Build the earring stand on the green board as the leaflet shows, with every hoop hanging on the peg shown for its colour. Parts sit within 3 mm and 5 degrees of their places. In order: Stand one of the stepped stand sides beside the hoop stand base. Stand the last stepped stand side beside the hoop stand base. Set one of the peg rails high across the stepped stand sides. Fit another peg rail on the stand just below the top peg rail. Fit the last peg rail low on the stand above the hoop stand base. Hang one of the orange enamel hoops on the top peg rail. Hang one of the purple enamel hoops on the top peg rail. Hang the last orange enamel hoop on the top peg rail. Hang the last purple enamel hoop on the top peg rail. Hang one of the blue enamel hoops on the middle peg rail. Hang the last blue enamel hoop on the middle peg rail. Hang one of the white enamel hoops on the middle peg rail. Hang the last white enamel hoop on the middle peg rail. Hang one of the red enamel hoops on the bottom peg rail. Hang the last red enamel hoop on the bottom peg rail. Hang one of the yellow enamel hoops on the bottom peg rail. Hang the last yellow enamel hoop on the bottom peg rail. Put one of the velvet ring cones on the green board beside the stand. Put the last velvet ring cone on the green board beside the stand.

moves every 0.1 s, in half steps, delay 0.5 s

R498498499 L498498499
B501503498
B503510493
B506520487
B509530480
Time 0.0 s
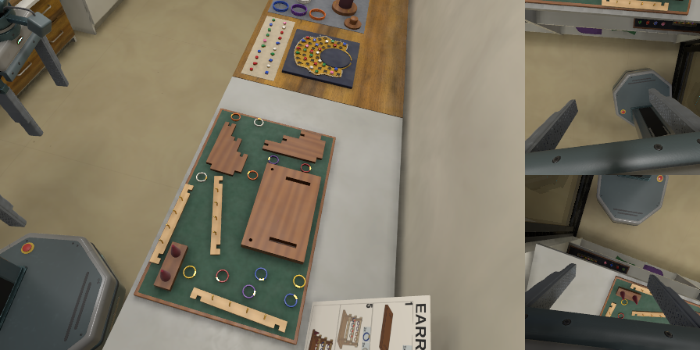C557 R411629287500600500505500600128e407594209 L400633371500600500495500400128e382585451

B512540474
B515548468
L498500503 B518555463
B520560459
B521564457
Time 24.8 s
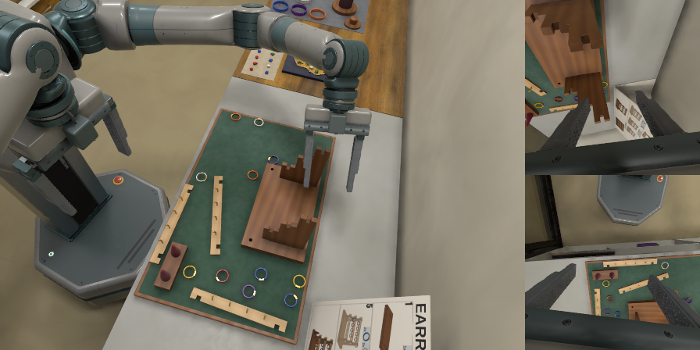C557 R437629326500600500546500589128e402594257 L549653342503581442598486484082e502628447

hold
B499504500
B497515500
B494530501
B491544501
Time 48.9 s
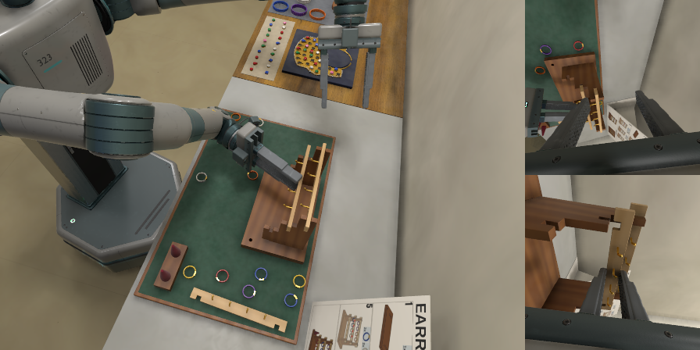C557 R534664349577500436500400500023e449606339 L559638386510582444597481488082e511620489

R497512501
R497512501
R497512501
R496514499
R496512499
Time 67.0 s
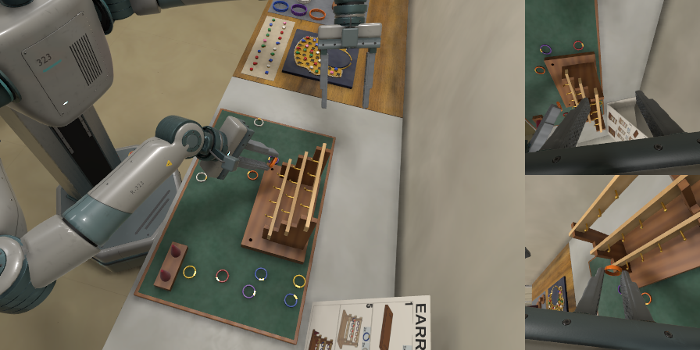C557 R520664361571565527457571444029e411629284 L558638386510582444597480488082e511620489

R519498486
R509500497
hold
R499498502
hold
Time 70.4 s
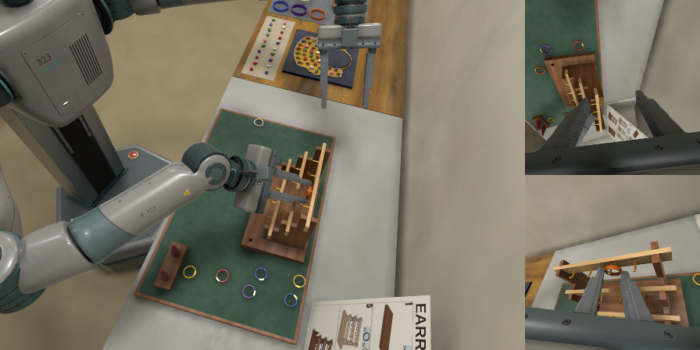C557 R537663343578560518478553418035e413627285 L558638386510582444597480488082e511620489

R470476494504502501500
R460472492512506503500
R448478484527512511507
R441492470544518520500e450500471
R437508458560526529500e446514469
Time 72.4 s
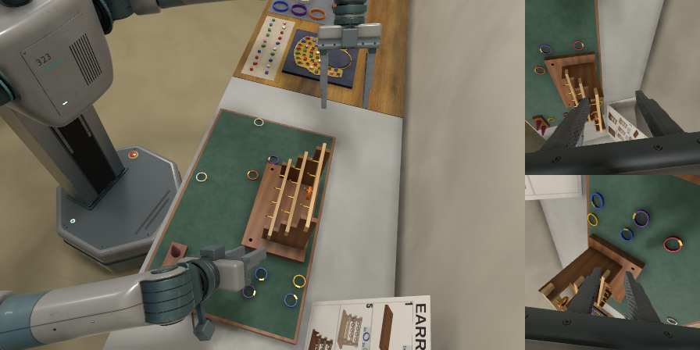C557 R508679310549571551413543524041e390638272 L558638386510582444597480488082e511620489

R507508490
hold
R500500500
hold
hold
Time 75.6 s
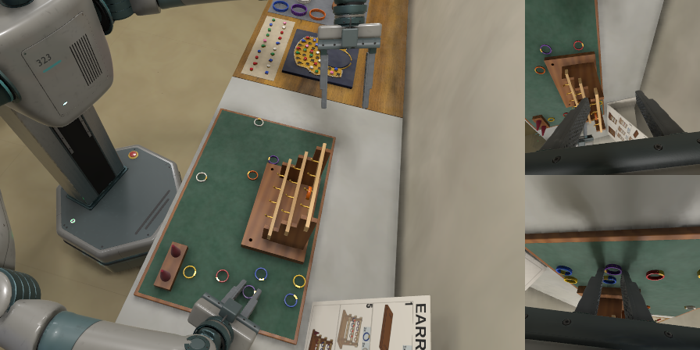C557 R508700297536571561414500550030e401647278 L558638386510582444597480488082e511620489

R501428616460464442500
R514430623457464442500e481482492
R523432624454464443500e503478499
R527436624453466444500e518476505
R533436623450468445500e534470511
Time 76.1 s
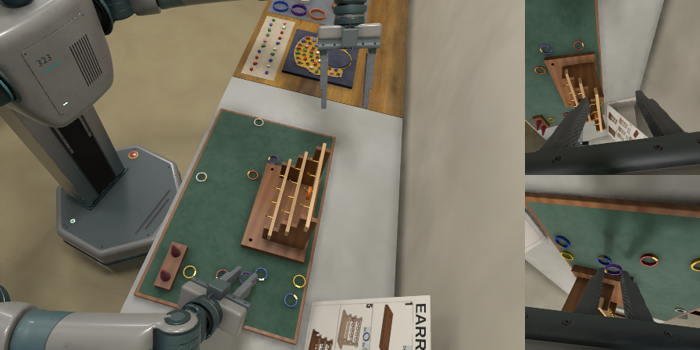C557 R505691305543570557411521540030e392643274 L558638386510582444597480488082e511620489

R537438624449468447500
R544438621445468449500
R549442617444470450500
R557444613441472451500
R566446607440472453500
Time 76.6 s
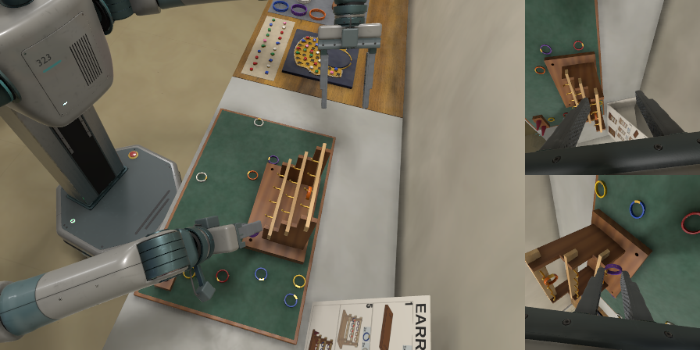C557 R508677330558566548423563505030e388639272 L558638386510582444597481488082e511620489

R577452593438474456500
R585458574440478460500
R582472546451484469500
R570486521464488478500
R549494502480494487500
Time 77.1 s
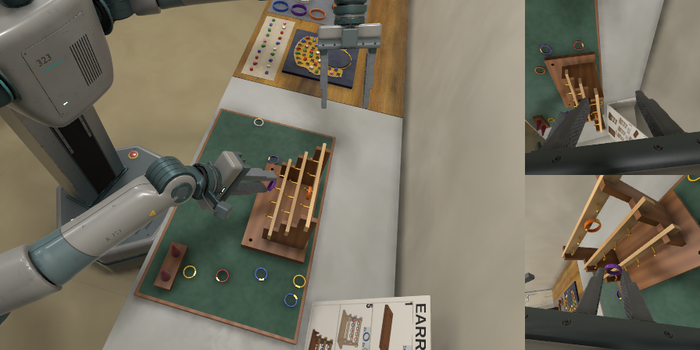C557 R518666353571559538453580463030e400633277 L558638386510582444597481488082e511620489

R529500496
hold
hold
hold
hold
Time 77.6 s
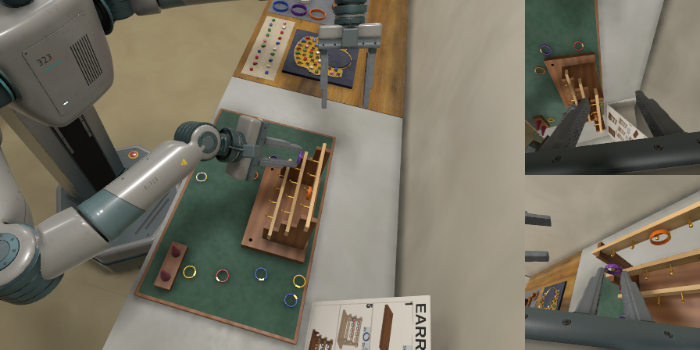C557 R534660366580553528479569431030e417628288 L559638386510582444597481488082e511620489

hold
hold
R497498498
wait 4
R504498498498498499500
R512500496
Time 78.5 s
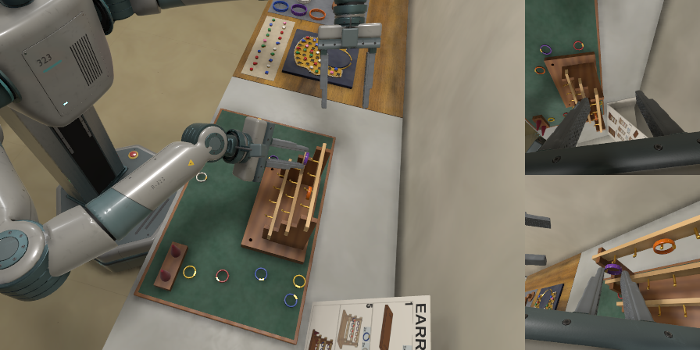C557 R537660365581552528480568430030e419628289 L558638386510582444597480488082e511620489

R521500495e512492511
R524500492
R524502492
R518508495
R509510497
R504510498
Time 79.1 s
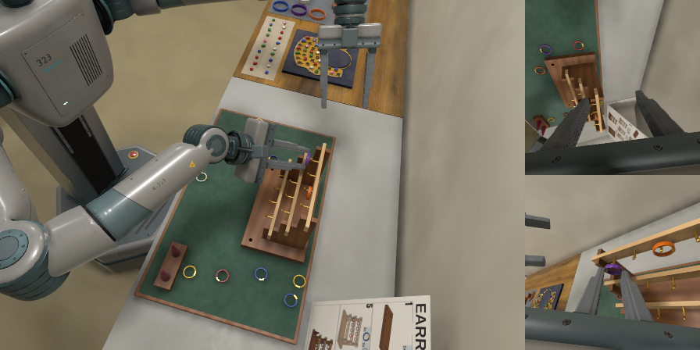C557 R539661365581552528481568429030e420628290 L558638386510582444597480488082e511620489

R499506497501500498500
hold
hold
R497498501
hold
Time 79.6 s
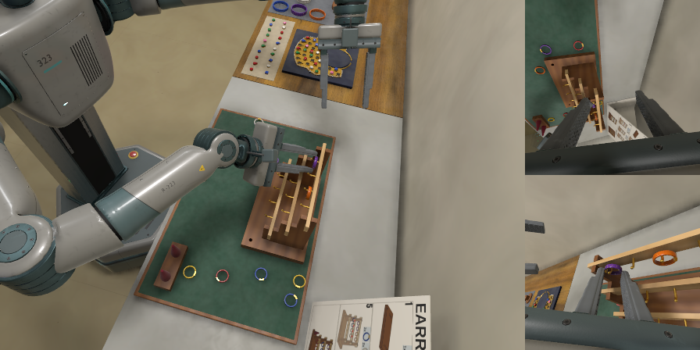C557 R542662364581552528481568429030e421627291 L558638386510582444597481488082e511620489

hold
R497498501500500500510
R497498501500500500505
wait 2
R491494499
R482488495
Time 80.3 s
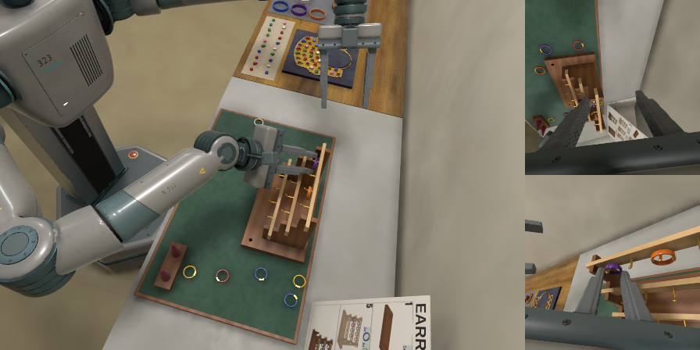C557 R543663363581551528482568429030e421628291 L558638386510582444597480488082e511620489

R467480492496502502500
R453478490489504505500
R437496504476508515507
R423528518462514525500
R415562537448518535500
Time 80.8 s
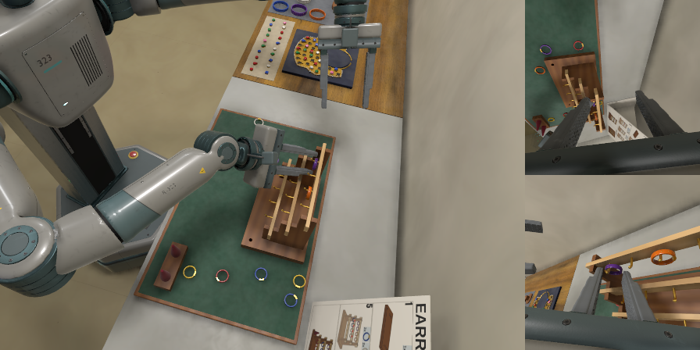C557 R542663363581551528482568429035e421628291 L558638386510582444597481488082e511620489

R410588548442520540500
R409602552442520543500
R411610553444518544500
R422604548450514541500
R434586540460512534500
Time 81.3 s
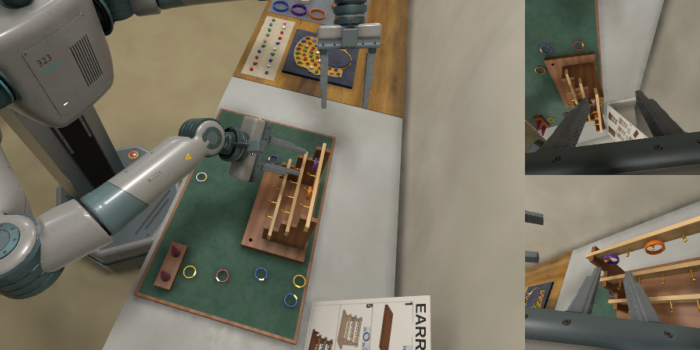C557 R533662363579559520475559423042e419622290 L558638386510582444597480488082e511620489

R453562526474508524500
R471538514486506514500
R484520506493502507500
hold
R494502501499500502500
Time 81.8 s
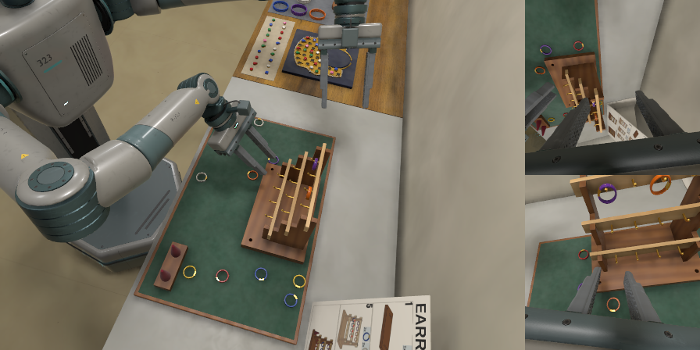C557 R516682373560579483454516413042e436612311 L559638386510582444597481488082e511620489

hold
hold
hold
R497508501
R497520501
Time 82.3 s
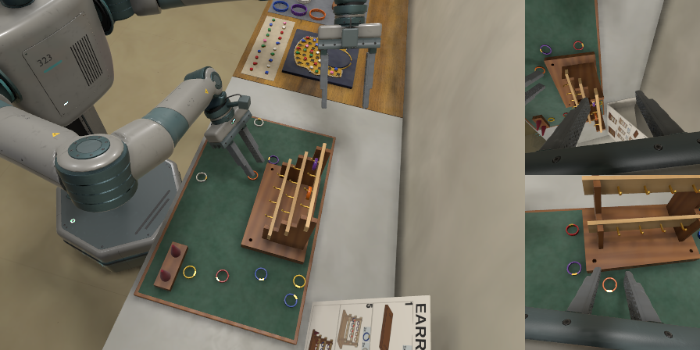C557 R510690376550582471450500413042e443613321 L558638386510582444597481488082e511620489

R496534502
R497540501
R497540501
R497536501
R497524501e505514503
R497516501
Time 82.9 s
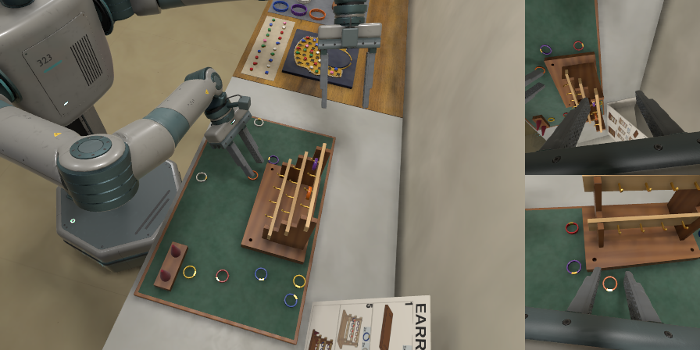C557 R510692376550582471450500414042e443614321 L558638386510582444597480488082e511620489

hold
R497504501500500500460
R498500499500500500460
R498498499500500500460
hold
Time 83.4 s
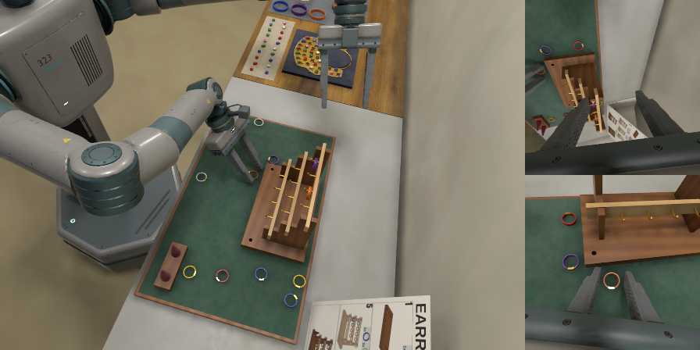C557 R510700377550582471450500414042e444619322 L559638386510582444597481488082e511620489

R498496499
R498486499
R498472499504504498500
R498462496515516488500
R499460490526532479500
R502460482539546471500
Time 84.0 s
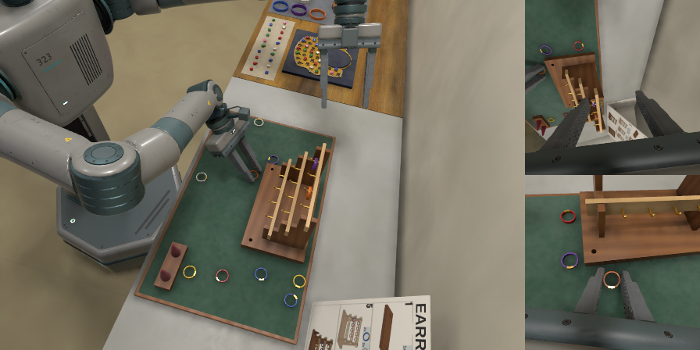C557 R510701377549582471450500414030e445619322 L559638386510582444597481488082e511620489

R505458475547554466500
R506456470553558464500
R506456466556560463500
R507458464560560465500
R508460462561558466500
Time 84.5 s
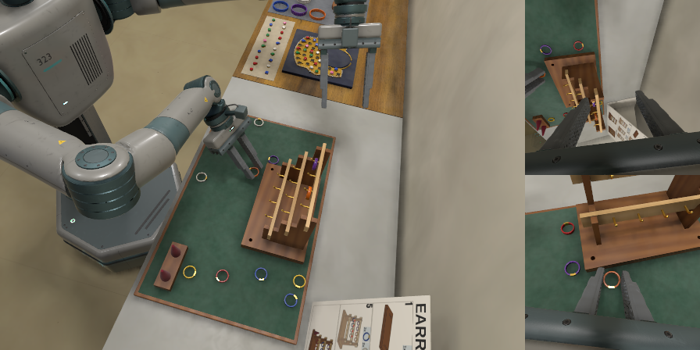C557 R510695376552581473441511420030e443618320 L558638387510582444597481488082e511620489

R508460462562558469500
R508460460563556470500
R508460460565556471500
R508462460565554471500e450554449
R509464458567554473500
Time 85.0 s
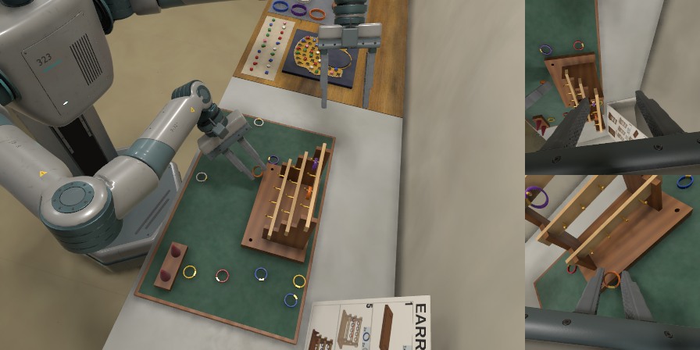C557 R512687370561577480423551461030e436625308 L558638386510582444597480488082e511620489

R509464458568552474500
R509464458572550476500
R509464458572550479500
R509464458574548480500
R511464459574548480500
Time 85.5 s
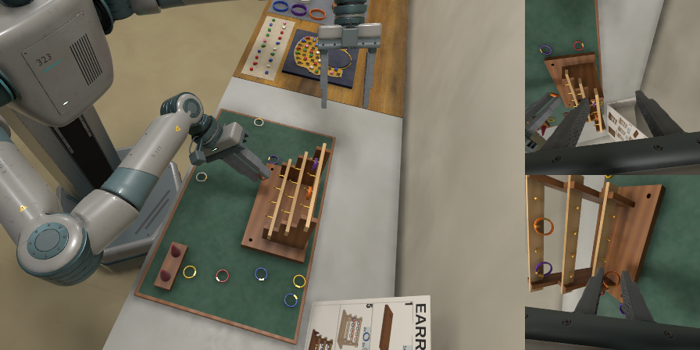C557 R514679362569571489431570520030e427636297 L558638386510582444597481488082e511620489

R511466459576546481500
R512466460576544484500e460558485
R512466457578542485500e460556488
R513466458579542486500e464554493
R513468458579540486500
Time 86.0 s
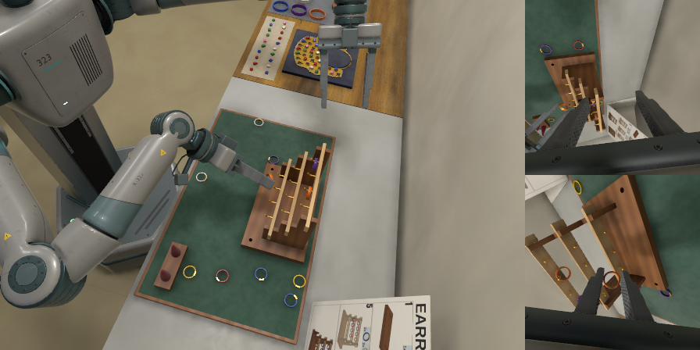C557 R517672354577564497458554573030e418647289 L558638386510582444597480488082e511620489

R515470460580538489500
R516472462582536490500
R519474465582534493500
R521478468581532494500
R523482470575530495500
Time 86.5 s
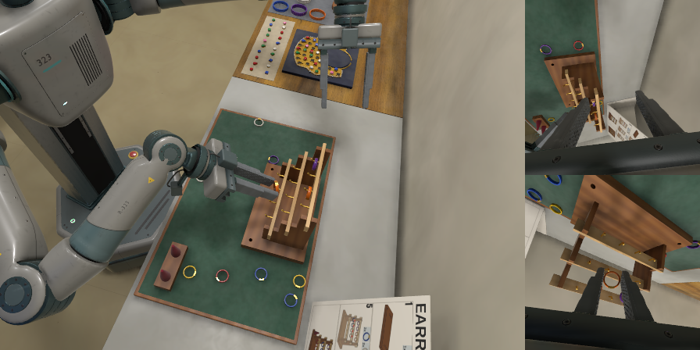C557 R520666345583556505489507599030e409659286 L558638386510582444597480488082e511620489

R523488477561524495500
R523494484543516497500
R518498491524508497500
R515500496
R507498497503502499500
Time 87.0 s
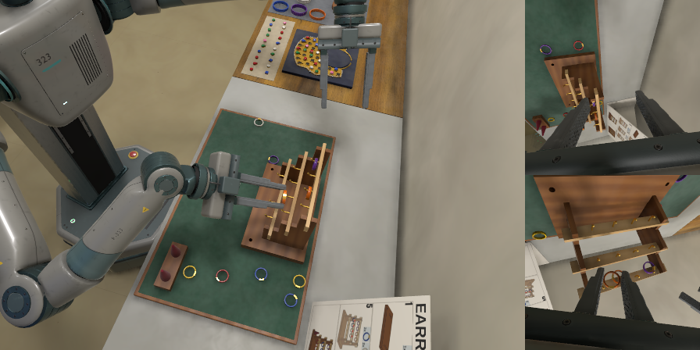C557 R524661338587547514512452587030e404671287 L558638386510582444597480488082e511620489

hold
hold
R499498502500500500500
hold
hold
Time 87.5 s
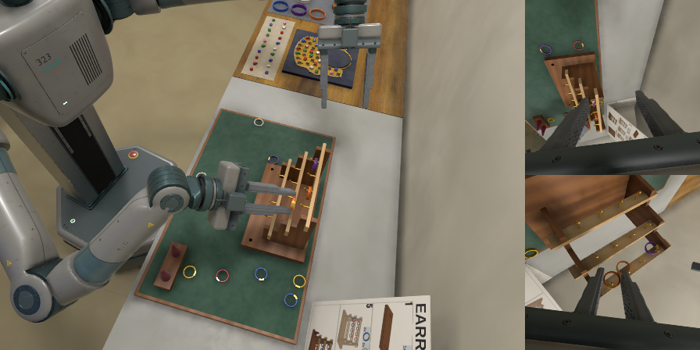C557 R528660335589542517519432571030e404678291 L558638386510582444597480488082e511620489

R507500497
R514500493
R523500491
R527498492
R524502492
R518506495
R509510497
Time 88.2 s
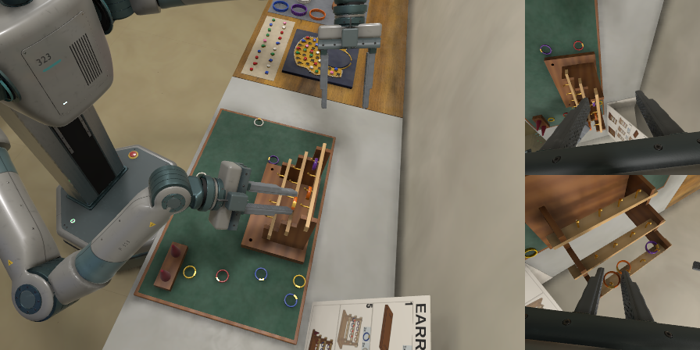C557 R529660335589542516519432571030e406677291 L558638386510582444597480488082e511620489

R504512498
R500508500
hold
hold
hold
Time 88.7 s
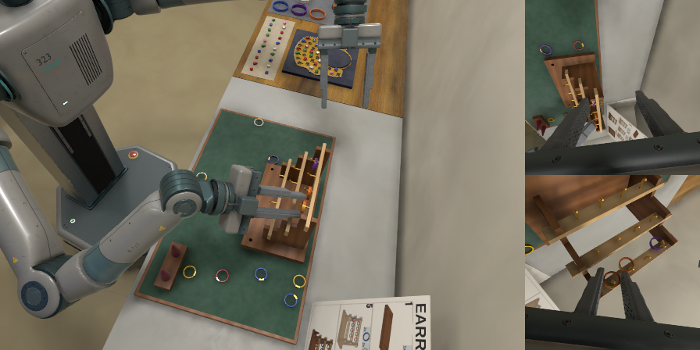C557 R534661333589542516519432571030e408677292 L558638386510582444597480488082e511620489

R497498501500500500510 L489510502500500500460
R496496499500500500505 L477528502501502503500
R485492497e492492490 L458560505499504504500
R472484495 L440588508500506507500
R451468486 L421612510499508512500
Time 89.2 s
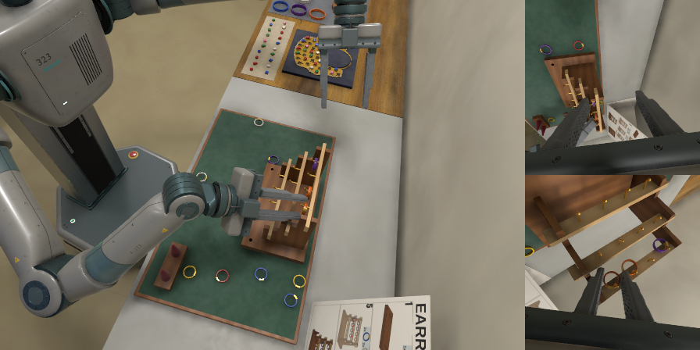C557 R535663333589542516519432571030e408678293 L558638386510582444597480488082e511620489

R436452476 L408628511500510514500
R429446445 L403636512500512517500
R431446420 L402638513500514517500e490582539
R442458415 L403636512500514517500e489572534
R457468425 L410630512502512516500
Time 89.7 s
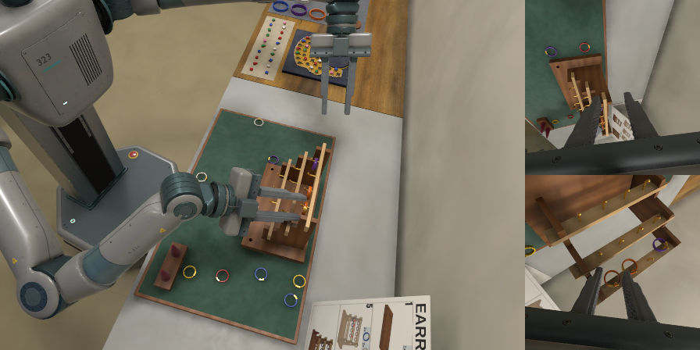C557 R533662332589542516519432571035e407677291 L553646387507582444598482487042e511625493

R472480452 L424608509501510513500
R485488473 L441582509501508510500
R491494489 L462552506500506507500
L478530504
hold
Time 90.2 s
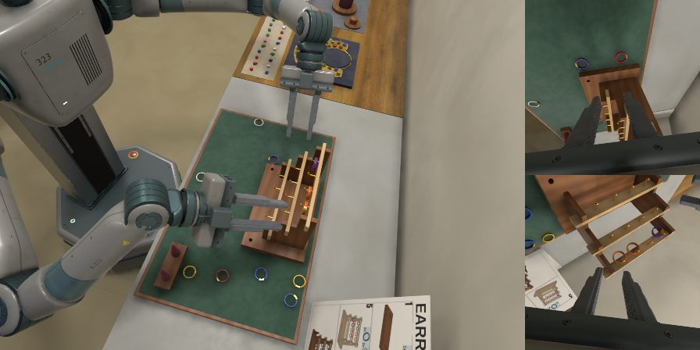C557 R521653321589542516519432571035e396672283 L535673389494582444598492479042e509641503

L494502501
hold
hold
hold
hold
